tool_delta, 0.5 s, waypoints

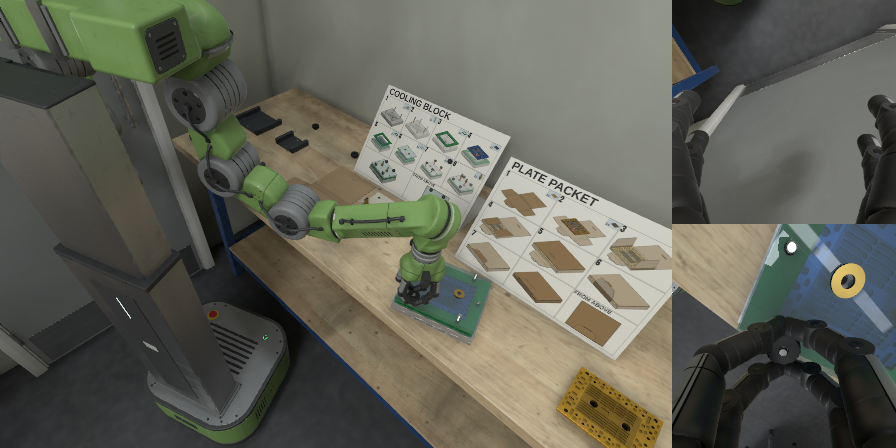R 185 761 519, -1 100 0, 100 1 -2, 0, tips 20 -3 145, 18 4 145, -18 3 145, -18 -3 145. L -847 840 1011, 0 100 0, -93 0 -36, 126, tips 18 74 147, 18 -74 147, -18 -74 147, -18 74 147. Base. Camera 832, 0 71 70, 100 0 0

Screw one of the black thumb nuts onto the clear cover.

R500500500500500603500t499513493i500479488m500480489r500520489 L500500500500500500500 B500500500
